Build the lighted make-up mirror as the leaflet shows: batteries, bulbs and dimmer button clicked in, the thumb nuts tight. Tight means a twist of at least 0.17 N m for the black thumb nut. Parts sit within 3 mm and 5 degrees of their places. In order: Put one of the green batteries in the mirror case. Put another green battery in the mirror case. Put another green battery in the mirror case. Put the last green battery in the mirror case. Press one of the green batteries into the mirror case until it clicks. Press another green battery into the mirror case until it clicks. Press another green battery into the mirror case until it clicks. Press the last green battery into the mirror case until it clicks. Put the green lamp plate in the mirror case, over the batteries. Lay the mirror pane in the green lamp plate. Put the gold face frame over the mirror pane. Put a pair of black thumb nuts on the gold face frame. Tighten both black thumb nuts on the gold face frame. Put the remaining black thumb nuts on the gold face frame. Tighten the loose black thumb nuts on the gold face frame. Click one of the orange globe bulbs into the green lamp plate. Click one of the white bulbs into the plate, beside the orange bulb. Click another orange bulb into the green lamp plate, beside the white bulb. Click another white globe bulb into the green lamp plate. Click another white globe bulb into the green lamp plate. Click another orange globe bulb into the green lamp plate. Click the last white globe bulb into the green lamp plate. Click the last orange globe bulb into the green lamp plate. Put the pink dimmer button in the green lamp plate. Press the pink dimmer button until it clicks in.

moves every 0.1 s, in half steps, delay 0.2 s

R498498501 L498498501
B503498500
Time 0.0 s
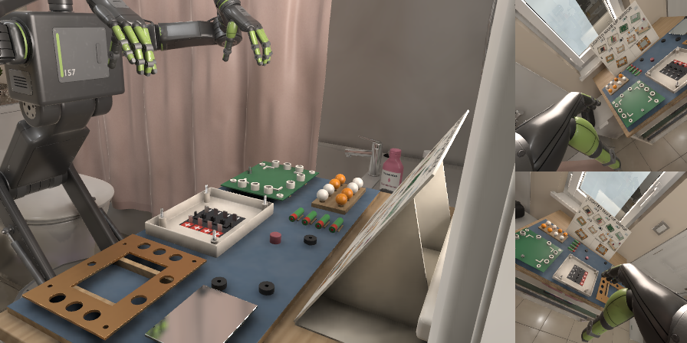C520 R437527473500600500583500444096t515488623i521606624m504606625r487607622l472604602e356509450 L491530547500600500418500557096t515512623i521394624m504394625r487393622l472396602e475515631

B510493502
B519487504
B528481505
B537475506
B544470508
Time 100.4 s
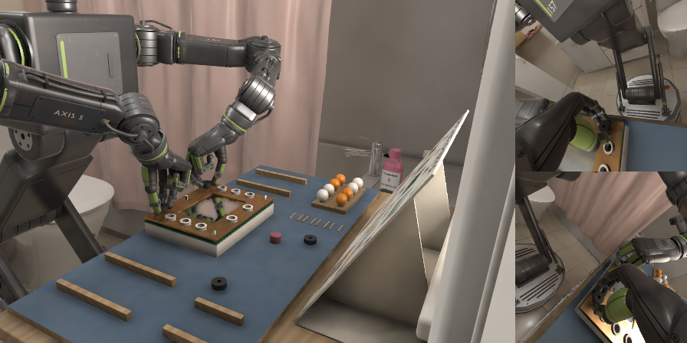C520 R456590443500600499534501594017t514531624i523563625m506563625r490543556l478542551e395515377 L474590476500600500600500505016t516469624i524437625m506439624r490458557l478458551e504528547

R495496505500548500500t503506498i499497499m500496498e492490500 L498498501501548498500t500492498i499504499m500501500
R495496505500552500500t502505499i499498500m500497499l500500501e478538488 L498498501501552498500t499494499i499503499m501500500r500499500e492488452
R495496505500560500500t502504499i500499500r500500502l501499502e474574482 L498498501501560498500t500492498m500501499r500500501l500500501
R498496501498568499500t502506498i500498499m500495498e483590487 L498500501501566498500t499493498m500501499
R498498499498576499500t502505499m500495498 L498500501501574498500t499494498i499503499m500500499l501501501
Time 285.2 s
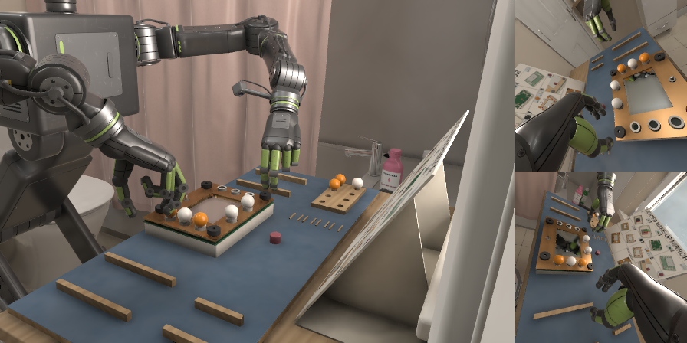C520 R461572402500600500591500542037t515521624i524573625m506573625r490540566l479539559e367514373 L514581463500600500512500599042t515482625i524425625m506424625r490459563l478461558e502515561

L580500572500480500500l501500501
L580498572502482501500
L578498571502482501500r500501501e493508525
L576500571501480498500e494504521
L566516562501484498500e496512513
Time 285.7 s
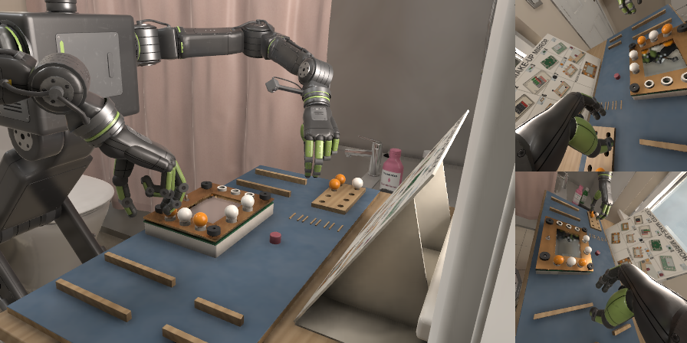C520 R461572402500600500591500542037t515521624i524573625m506573625r490540566l479539559e367514373 L534581480500600500496500600042t515482625i524425625m507424625r490459565l479461559e500518570

L553532548500488500500e499522504
L528540526e501520496
L506540508501498498500
L498522499
L496506499
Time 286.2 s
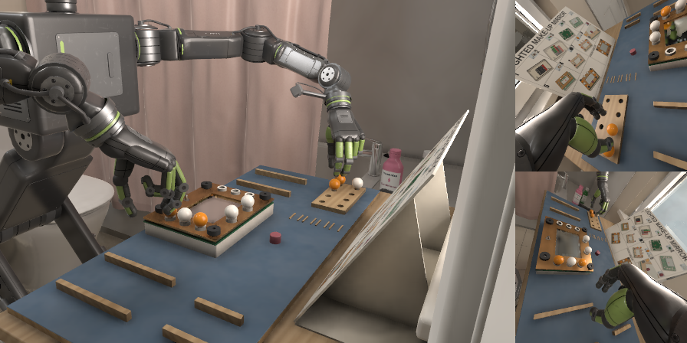C520 R461572402500600500591500542037t515521624i524573625m506573625r490540566l479539559e367514373 L550588494499600500483500599042t515482625i524425625m507424625r490460566l479461559e499522574

hold
hold
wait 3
L499496498
hold
L498498499
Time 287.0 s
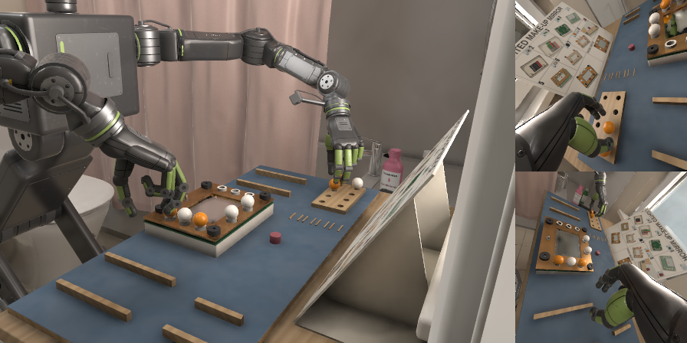C520 R461572402500600500591500542037t515521624i524573625m506573625r490540566l479539559e367514373 L550591494500600500483500599042t515482625i524425625m507424625r490460566l479461559e500523573

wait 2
L497508503t500487499i500511500m500511500
L497518503
L499520502t500488500i500512500m500512500
L500514500t500498500i500501500m500501500
Lt501491498i499504499m499503499r500500498l500500498
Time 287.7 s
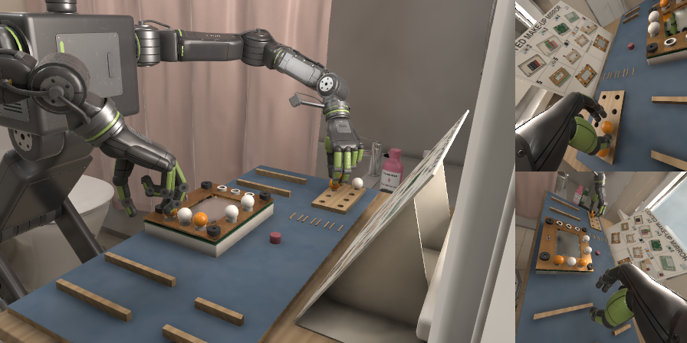C520 R461572402500600500591500542037t515521624i524573625m506573625r490540566l479539559e367514373 L549593494500600500483500599025t515473624i524433625m507433625r490460566l479461559e500524573

Lt502483494i499507498m499506497r500500497
Lt502479493i498510497m499510496r500500497l501500497
L498500501t502482493m500509496r500500497
L498496501t501481493i498512496m500511496r500500497l501499498
L498488501r500500497l500500498
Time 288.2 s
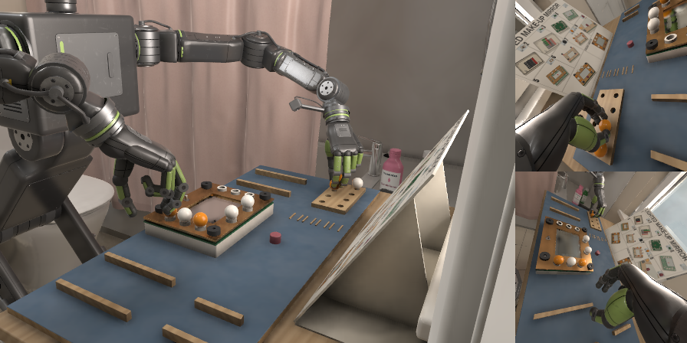C520 R461572402500600500591500542037t515521624i524573625m506573625r490540566l479539559e367514373 L550595494500600500483500599016t516467623i524436625m506436625r490460563l479461557e500525573

L498470501r500500497l500500498
L490452497
L463442490501506498500r500499497l500499498
L434444482502512494500
L411466476501516490500e489470524
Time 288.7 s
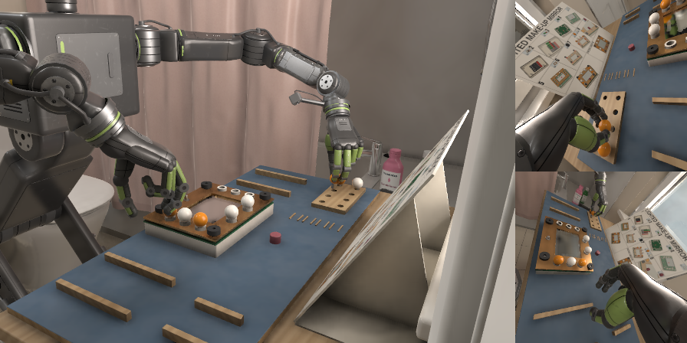C520 R461572402500600500591500542037t515521624i524573625m506573625r490540566l479539559e367514373 L549589494500600500483500599016t515467623i523436625m506436625r490460559l479461554e499523574

L398488472501516490500r500499499l500499499e490476520
L393496468501518490500e492480514
L393498468499518489500e496486507
L390500470499520489500r499499499l500499499e498486499
L392498470499520489500
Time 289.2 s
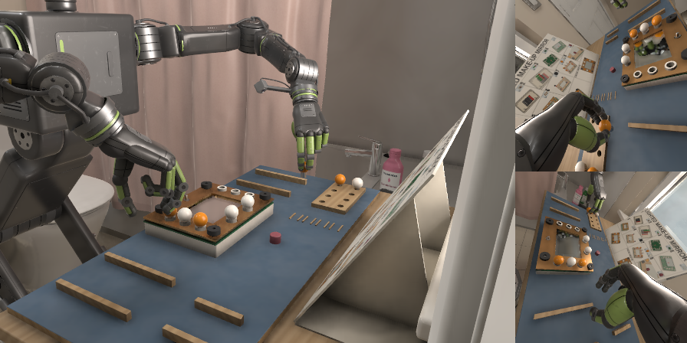C520 R461572402500600500591500542037t515521624i524573625m506573625r490540566l479539559e367514373 L526582487509600501497500600016t515467623i523436625m506436625r490459557l478459552e496515580

L391500472499518489500
L394496471499518489500
L396498471499518489500
L402500473498518491500
L427504480498514493500
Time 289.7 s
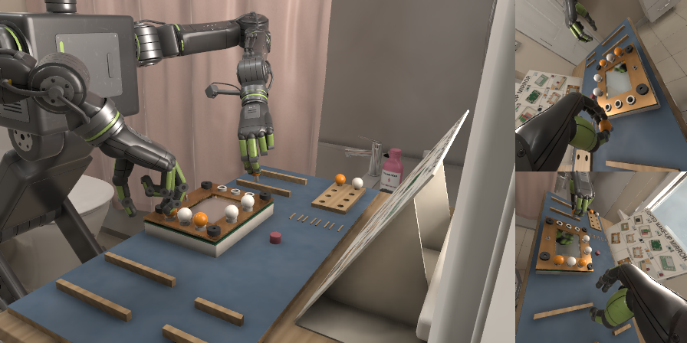C520 R461572402500600500591500542037t515521624i524573625m506573625r490540566l479539559e367514373 L497582480520598497514500599016t515467623i523436625m506436625r490458556l478458551e497513578

L453508489499508496500
L478504496
hold
L499498502
hold
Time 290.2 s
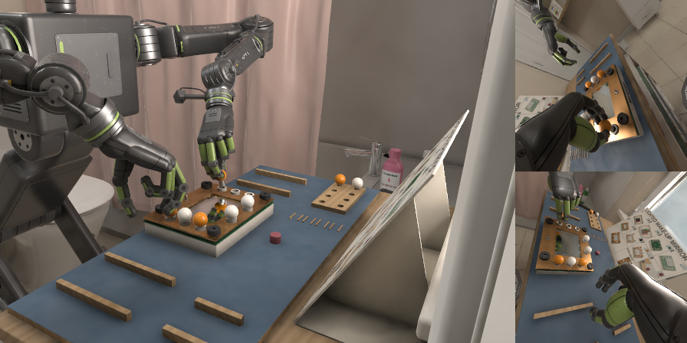C520 R461572402500600500591500542037t515521624i524573625m506573625r490540566l479539559e367514373 L481583475525597494525500597016t515467623i523436625m506436625r490458556l478458551e500515570

hold
L498500506498502499500
L498502508
L498504508
L497504503
L498504501501500502500
L499504502502500507500
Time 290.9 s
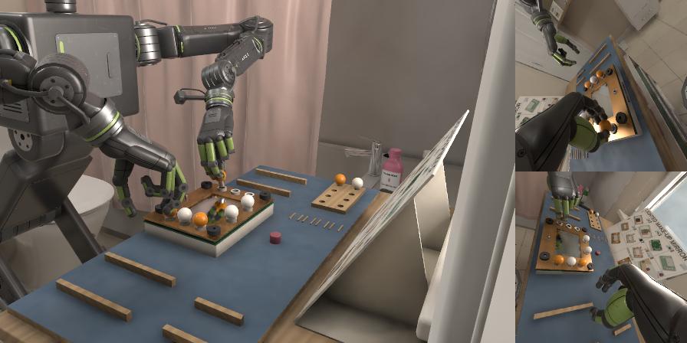C520 R461572402500600500591500542037t515521624i524573625m506573625r490540566l479539559e367514373 L481584476525597493525501597016t515467623i523436625m506436625r490458556l478458551e500515571

L504504501505500518500e500480492
L510504501507500527500
L513504499509500529500
L513504499507500527500
L506500500503500518500
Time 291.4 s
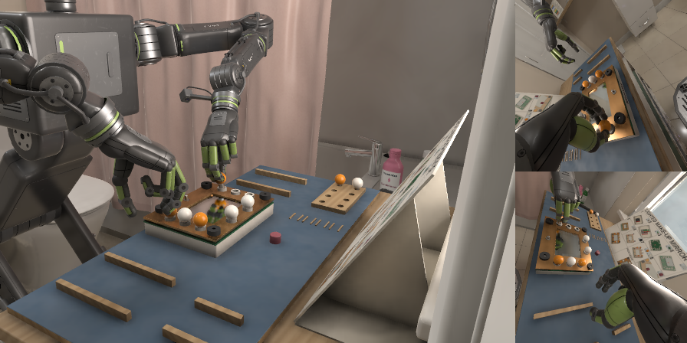C520 R461572402500600500591500542037t515521624i524573625m506573625r490540566l479539559e367514373 L481586475513599497525500597016t514467623i523437625m506436625r490458556l478458551e500513570

hold
hold
hold
hold
hold
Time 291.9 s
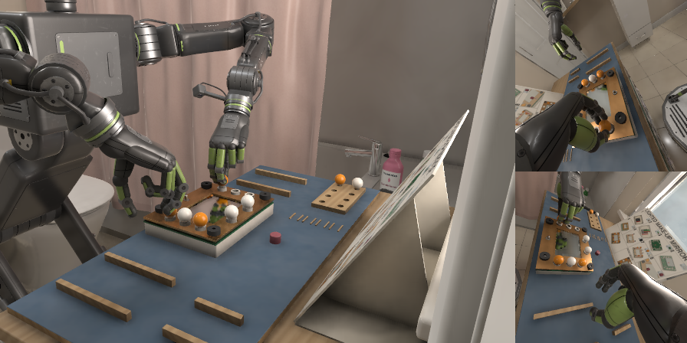C520 R461572402500600500591500542037t515521624i524573625m506573625r490540566l479539559e367514373 L482586475500600500526500597016t514467623i523437625m506436625r490458556l478458551e500513569

L499500504t503482494m500512495r500499500
hold
hold
hold
L499508504t504479492m500512494
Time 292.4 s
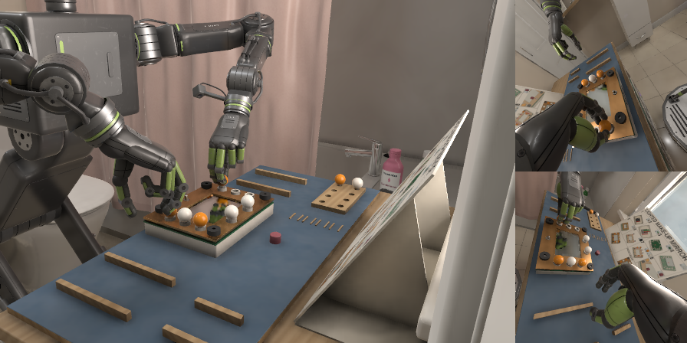C520 R461572402500600500591500542037t515521624i524573625m506573625r490540566l479539559e367514373 L482586475500600500525500597016t514467624i523437625m506436625r490457556l478458551e500513569

L499516504i498512496
L499522502m499513494
L499530504t504478492
L498534506t503477491i499511497m499511496
L500538506
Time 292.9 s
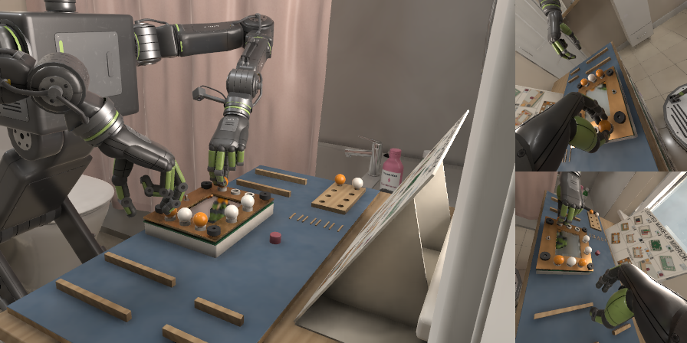C520 R461572402500600500591500542037t515521624i524573625m506573625r490540566l479539559e367514373 L482588475500600499526501597016t514468624i523437625m506437624r490457556l478458551e500514569

hold
L500538506
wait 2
L500518506
L501502504t503478493i498510497m501509497
L501492504
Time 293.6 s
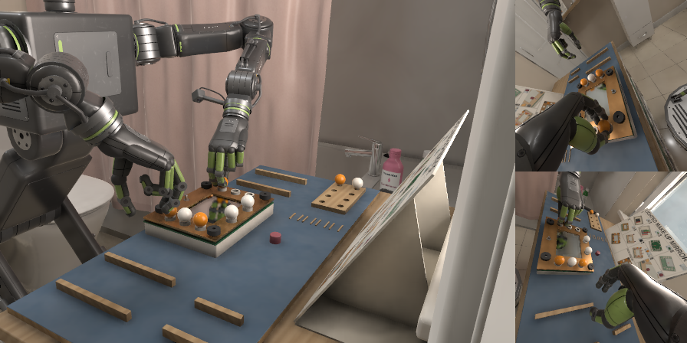C520 R460572403500600500591500542037t515521624i524573625m506573625r490540566l479539559e367514373 L482588475501600498525502597016t514468623i524438625m505438624r490457556l478458551e501515569

L499486504
L497486503e499488498
Lt502481493m499512495
hold
hold
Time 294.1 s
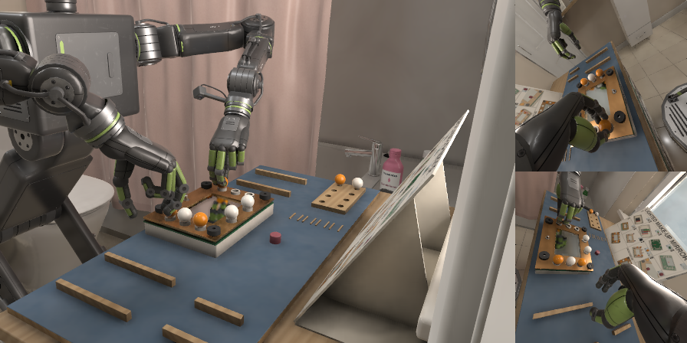C520 R461572402500600500591500542037t515521624i524573625m506573625r490540566l479539559e367514373 L482587475500600500525500597015t515466623i525436625m506435625r490457556l478458551e500513569

Lt502487496i498508498m500510496
L499486502t501496499i499503499m500503499
L499480502t500501500i500499500m500499500
L501478502t500504500i500497500m500497500
L517482507500498500500t500509500i501492500m500492500r500500501l500500501
L539486511500496500500t500514501i500489500m500490500r500502504l501502503
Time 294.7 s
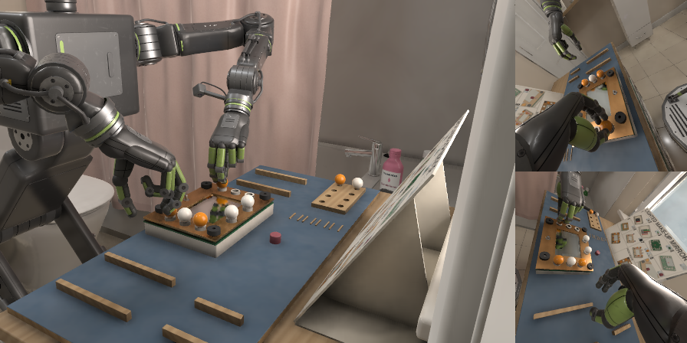C520 R461572402500600500591500542037t515521624i524573625m506573625r490540566l479539559e367514373 L482585475500600500525500597012t515464623i524437625m505436625r490457556l478458551e500512570

L567492519500494500500t500512501m501492500r500501503l501503504
L590496527500492500500i499495500m501496500r500502506l500501503
L599498531500490500500l500500502
L604498531500490500500r500500504l500500502
L602500530500492500500t501501500r500500502e498512508
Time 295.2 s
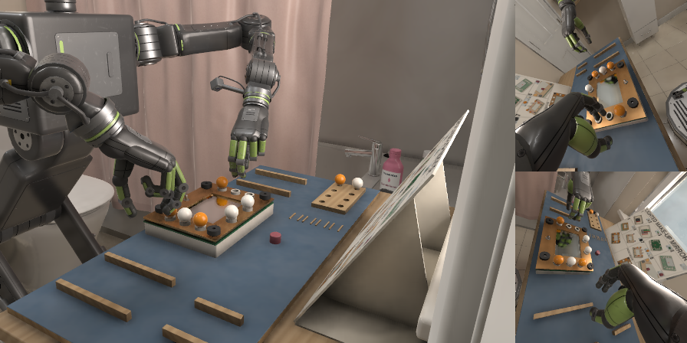C520 R461572402500600500591500542037t515521624i524573625m506573625r490540566l479539559e367514373 L496583479500600500521500598040t514480624i524425625m506425626r490459560l478460555e498514575

L602500530501492498500r500500502l500500502e499506502
L604498531501490498500r500500502
L602496530501490498500r500500502l501500502
L602498530501490498500
L602498530501490498500
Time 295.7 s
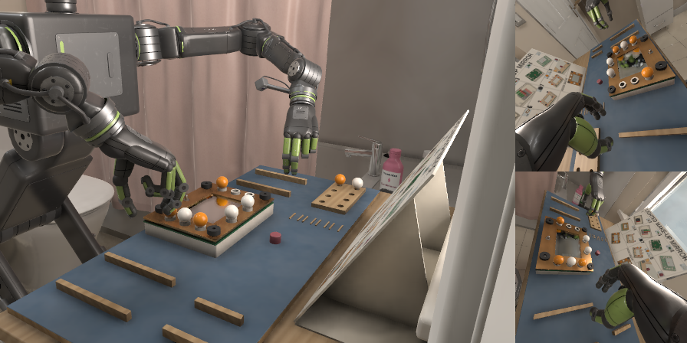C520 R461572402500600500591500542037t515521624i524573625m506573625r490540566l479539559e367514373 L527583487500600500512500599042t515481624i524425625m506425626r490460565l478460558e498519576

L602498530500490500500l500501501
L602500530500490500500e515514446
L594512528501492498500e515518438
L580524524501492498500e512524433
L550536516
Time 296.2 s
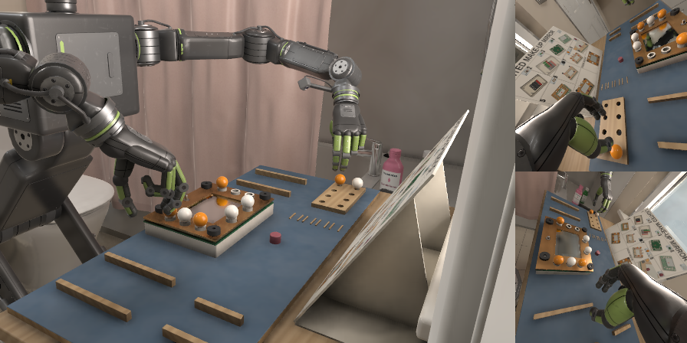C520 R461572402500600500591500542037t515521624i524573625m506573625r490540566l479539559e367514373 L555583495499600500503500600042t515481624i524425625m506425626r490460566l478461559e502523564

L519536507
L503522503
hold
L498498501
hold
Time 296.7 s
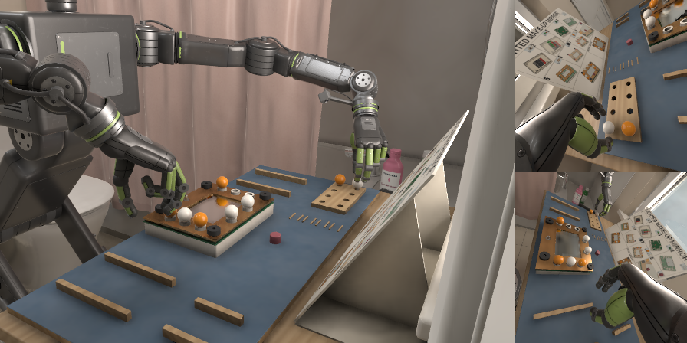C520 R461572402500600500591500542037t515521624i524573625m506573625r490540566l479539559e367514373 L564591497499600500500500600042t515481624i524425625m506425626r490460566l478461560e503528556

L498500501t500495500i500506500m500506500
L498508499t500489500i500512500m500512500
L498518501501500498500t500489500i500512500m500513500
L498518501t500491500i500505500m500506499
L498512501t500498500i500504500m500504499
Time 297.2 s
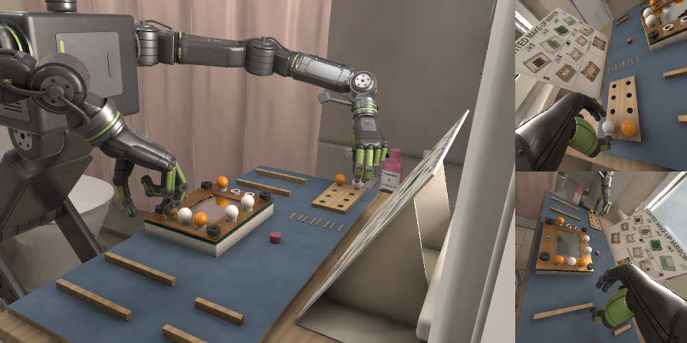C520 R461572402500600500591500542037t515521624i524573625m506573625r490540566l479539559e367514373 L564592497500600500500500600031t515477624i524430625m507430626r490460566l478461560e503529556

Lt500502500i500501500m500501500
Lt500494498i499505499m500505499r500500498l501500499
Lt501484495i498508497m499508497r500500497l501500497
Lt502478493i498511497m499510496
L498496501i498510497r500500497l501500497
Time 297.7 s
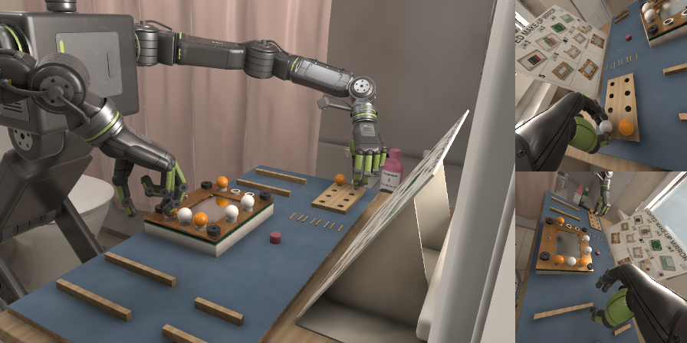C520 R461572402500600500591500542037t515521624i524573625m506573625r490540566l479539559e367514373 L564595497500600500500500600019t515471624i524437625m507438625r490460566l478461559e503530556

L498488501i498511496m500511495r500500497
L498472501i498512496l501499498
L492454500r500500497l500500498
L467442491501502498500l500500498
L439444479500504494500
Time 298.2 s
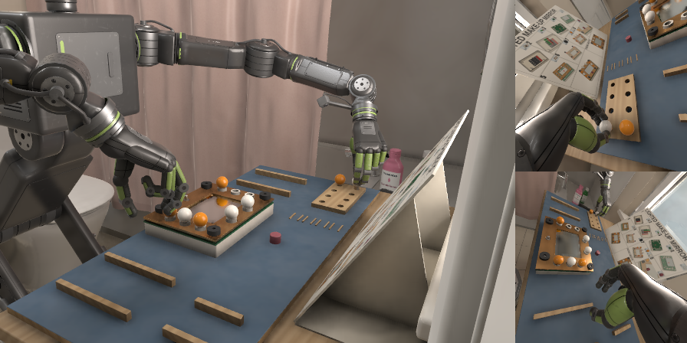C520 R461572402500600500591500542037t515521624i524573625m506573625r490540566l479539559e367514373 L564593497500600500500500600016t515469624i523438625m506438625r490460561l479461555e503529557

Re502498501 L417464471498508491500r500499497l500499498e485462562
L401486467498510491500e486472552
L396498463500510492500e484478543
L397498461498510491500e487478532
L396500463498510491500r500499499l500499499
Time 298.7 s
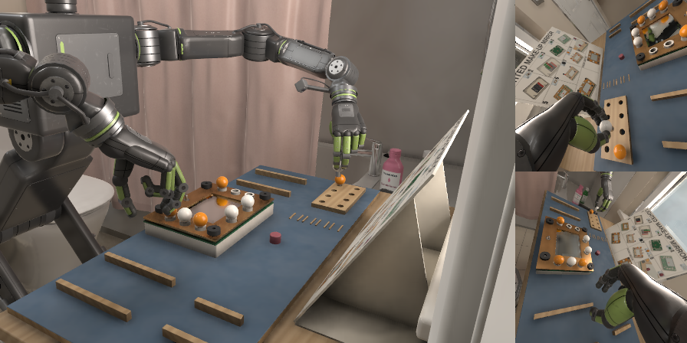C520 R461572402500600500591500542037t515521624i524573625m506573625r490540566l479539559e367513373 L548582492506600500505500600016t515469624i524438625m506438625r490459557l479460552e500520571

L396498465498510491500
L396498463498510491500
L396498463498510491500r499498499l500499500
L396498465498510491500e503472480
L397498466498510491500e506472471
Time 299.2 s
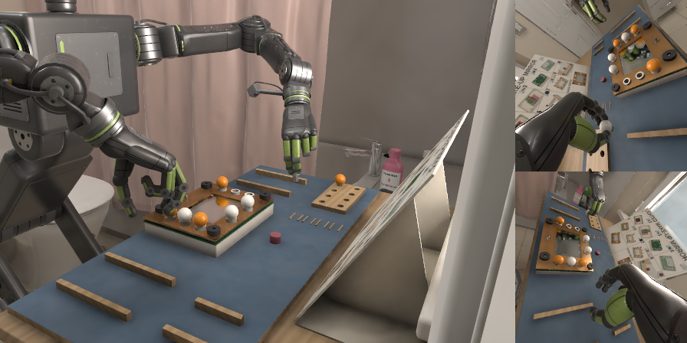C520 R461572402500600500591500542037t515521624i524573625m506573625r490540566l479539559e367513373 L521582482516599498514500599016t515469624i524438625m506438625r490458556l478459551e498514576

L401500467498508491500e509486467
L407500468498508493500
L430502477497506495500
L456506486499504498500
L481506495498502499500
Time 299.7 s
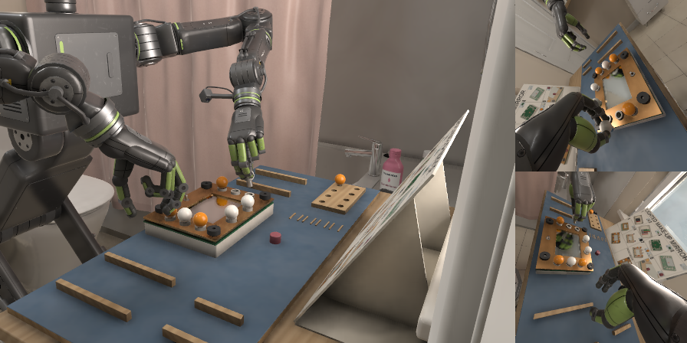C520 R461572402500600500591500542037t515521624i524573625m506573625r490540566l479539559e367513373 L494583472524597495523500597016t515469624i524438625m506438625r490457556l478458551e500510569

L494502500
hold
hold
L499498502501500498500
hold
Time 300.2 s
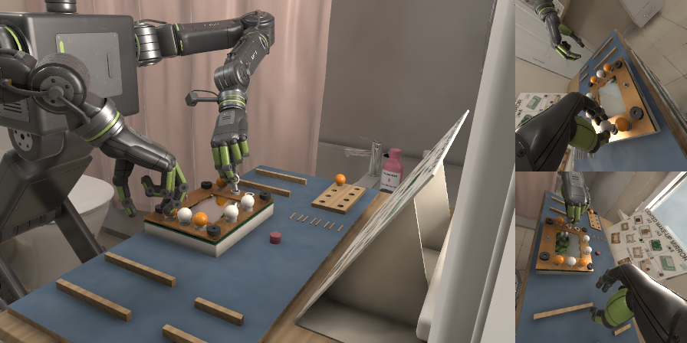C520 R461572402500600500591500542037t515521624i524573625m506573625r490540566l479539559e367513373 L488584470525597493525500597016t515469624i524438625m506438625r490457556l478458551e501511567

L498500501
L497504503
L497506503501500502500
L499504502502500507500
L504504501505500518500
